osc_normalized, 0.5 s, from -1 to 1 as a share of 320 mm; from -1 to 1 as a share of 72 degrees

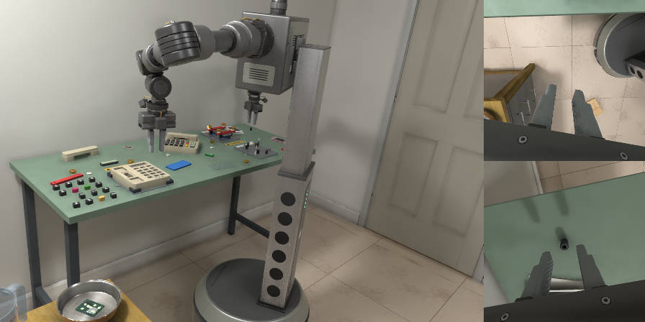R 322 -738 54, 0 0 -100, -92 40 0, 33. L 279 470 237, 0 0 -100, -65 -76 0, 23. Base. Camera -369 1586 692, 28 -89 -35, -94 -33 10

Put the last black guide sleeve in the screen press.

[-0.002, 0.001, -0.050, 0.000, 0.000, 0.000, 0.40, 0.000, 0.000, 0.000, 0.000, 0.000, 0.000, 0.58, 0.000, 0.000, 0.000]
